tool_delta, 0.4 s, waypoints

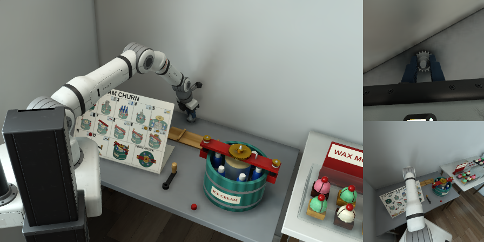R 115 1074 1514, 29 92 26, 67 0 -74, 21. Base. Camera 1852, 4 59 80, 100 -6 0

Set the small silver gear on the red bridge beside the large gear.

R509542447500500500495 B500500500
